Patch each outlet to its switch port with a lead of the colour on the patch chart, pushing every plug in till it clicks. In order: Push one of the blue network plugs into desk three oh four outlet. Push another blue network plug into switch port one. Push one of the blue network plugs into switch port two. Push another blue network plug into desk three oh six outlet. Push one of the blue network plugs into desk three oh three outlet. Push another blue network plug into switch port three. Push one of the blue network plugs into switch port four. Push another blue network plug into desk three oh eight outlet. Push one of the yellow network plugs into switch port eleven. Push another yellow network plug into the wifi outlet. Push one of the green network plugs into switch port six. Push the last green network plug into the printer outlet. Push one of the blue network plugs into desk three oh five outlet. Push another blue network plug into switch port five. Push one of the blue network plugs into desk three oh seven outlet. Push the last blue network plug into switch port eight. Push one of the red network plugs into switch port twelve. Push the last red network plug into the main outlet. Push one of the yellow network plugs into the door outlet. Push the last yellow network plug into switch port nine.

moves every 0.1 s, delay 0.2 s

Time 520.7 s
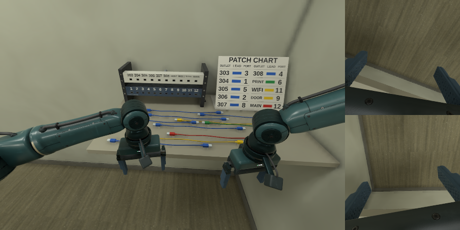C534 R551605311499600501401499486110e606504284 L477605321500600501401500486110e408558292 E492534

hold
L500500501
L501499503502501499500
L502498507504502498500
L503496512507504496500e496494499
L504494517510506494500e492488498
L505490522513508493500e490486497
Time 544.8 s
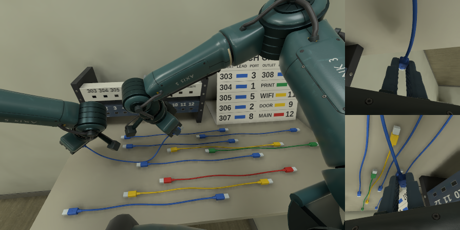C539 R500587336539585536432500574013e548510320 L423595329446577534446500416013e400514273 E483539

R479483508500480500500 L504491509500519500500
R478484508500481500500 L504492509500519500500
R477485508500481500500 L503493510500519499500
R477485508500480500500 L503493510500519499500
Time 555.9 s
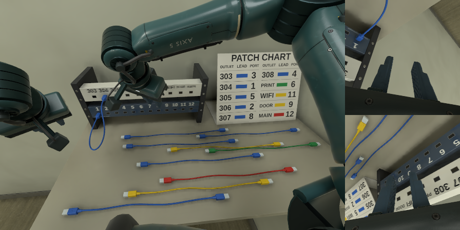C539 R492567343521586546414494551023e555502316 L423567322458577548427503432027e388507256 E483539

R556505492501520501500e539501494 L533509518501481500500
R555506494501520500500e538503493 L530514519501482500500
R550514500501519500500 L524522519501482499500
R543522508501519500500 L519527518501482499500
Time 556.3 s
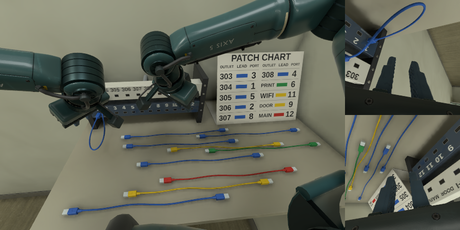C539 R515568340532586540432492572023e571502313 L437570329446576535449504414023e407507274 E483539

R537531516501519500500 L517531519501481500500
R534536521501519500500 L517532519501481500500
R533539524501519500500 L517533519502482500500
R531539524502519500500 L516532519502482500500
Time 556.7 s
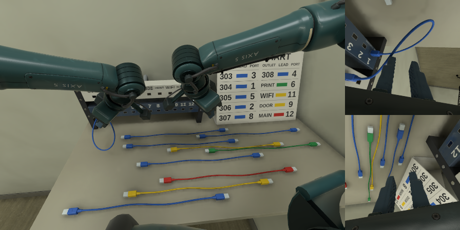C539 R533578344542585531454490588023e580509314 L446582337439577520474505404023e423518286 E483539

R530538523502518500500e508528508 L516531518501483500500
R528535521502517500500e507528507 L515528517501484500500
R522527516501513500500e504521505 L512521513502488500500
R514517511501508500500e503515503 L507514509501492500500
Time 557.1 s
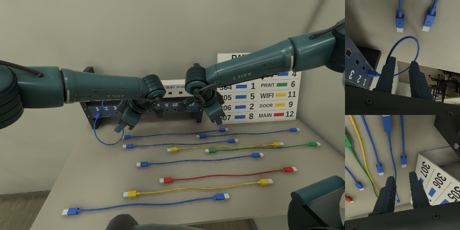C539 R546595354549585520480489597023e583521317 L452595345436577505500506400023e439532292 E483539

R506507505e501509502 L502506504501496500500
Re502504500
R500500500500500500500 L500500500
hold
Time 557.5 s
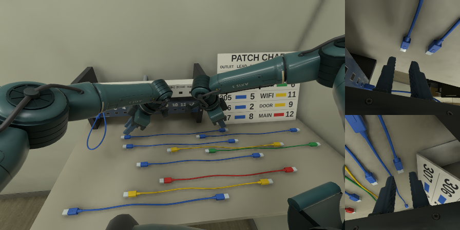C539 R551601358551584516490488599023e584525318 L455600348436576498511507401023e445537292 E483539

L500500501
hold
hold
hold
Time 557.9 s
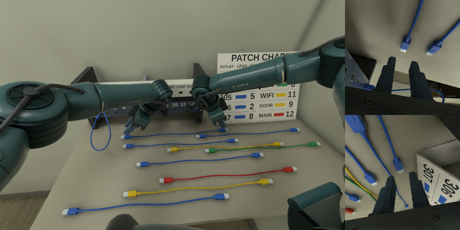C539 R551601358551584515490488599023e584525318 L455600348436577499511508401023e445537292 E483539

hold
hold
hold
R501504500 L498505500499500500500
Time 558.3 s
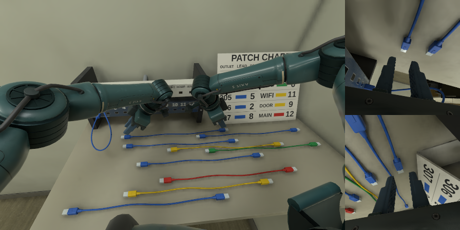C539 R551601358551584515490488599023e584525318 L455600348436576499511508401023e445537292 E483539

R503509500 L497510500498501500500
R506516501e504512501 L496517500498501500500
R507519501e506518501 L495520501498501500500
R505519500e505517501 L497519501498500500500
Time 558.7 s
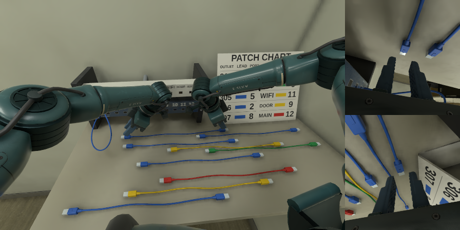C539 R552604358552584516490488599023e585527319 L454604348436577498510506401023e446539293 E483539

R502515500e499509502 L499514501
R500509500e497504502 L500509500
L499505500
R500503500 L500502500
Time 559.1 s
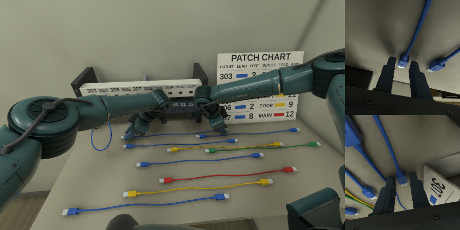C539 R554610359552584515490488599023e585531319 L453610348436576496510504401023e447544293 E483539

hold
R500503500500500500484 L500501500500500500483
hold
hold
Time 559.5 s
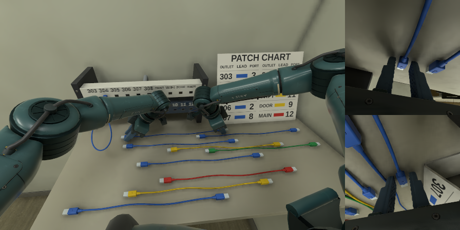C539 R554610358552584515490488599019e585532320 L453610348435576496510504401019e447544293 E483539

hold
R500502501
R500498501 L500497501
R500493500500499501500 L500492500500501500500
R500486492500496500500 L501485492500504500500
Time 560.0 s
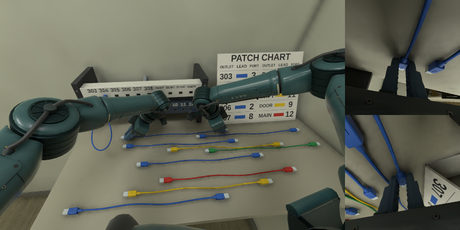C539 R554610358552584515490488599013e585532319 L453610348435576497510504401013e447544293 E483539

R501482482500493500500 L503481482500507500500
R502484470499489500500 L504483471499511500500
R502487462498486500500 L505487463499515500500
R498488459498483500500 L504487460499518500500
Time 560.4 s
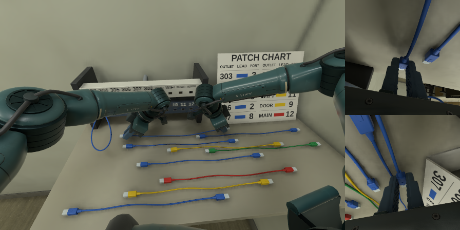C539 R554605354550584519483488598013e591528316 L454604344435576502502504400013e438535292 E483539

R492485461498482499500 L502485461499519500500e475469490
R482481469498481499500 L498481470499519500500
R472477478498481499500 L493477479499519500500
R464474484498481499500e480481508 L491474486498519500500
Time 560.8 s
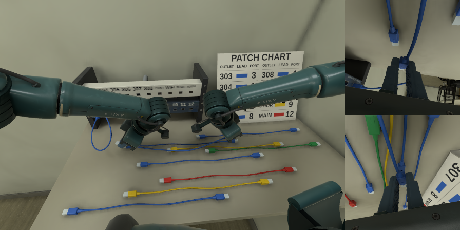C539 R552599337545584530459490591013e597526311 L455598328438576518476504403013e427522288 E483539

R461473486499481499500e476476508 L489473489499519500500
R461472487499481500500 L490472490499520500500
R461472487498481499500 L490472490499520500500
R461473489498481499500 L490473491499520500500
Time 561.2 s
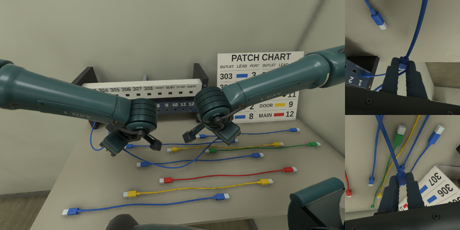C539 R537588330536585540435492576013e588517314 L452587322445576534450503413013e416511280 E483539

R460474491499481499500 L489474494500519500500
R459478499499481499500 L488478502500519500500
R459482508499480499500 L488482511500520501500
R459487518499480499500 L487486520499520501500
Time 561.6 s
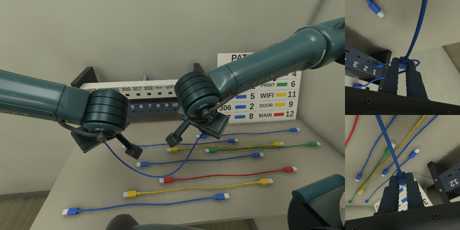C539 R521576326525585546417494555013e576510316 L447576319457576548427502431013e403505270 E483539

R458489524499481499500e480495504 L486488526499520500500
R458490526499481499500 L486490528500520500500
R458489526500480499500 L486491528500520500500
R458490526500480499500 L486490529500520500500
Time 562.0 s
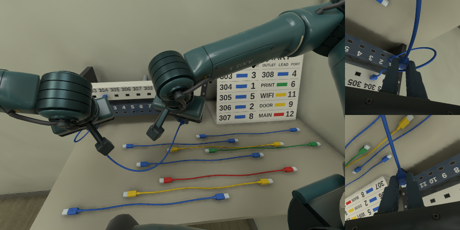C539 R503571333513586550405497530013e567508318 L442570327472577558411501455013e392507261 E483539

R458489526500481499500 L487490529500520500500
R463491523500483499500 L488497526500517500500
R470493519500486500500 L490507522500514500500
R482495512500491500500 L494521516500509500500e496512503
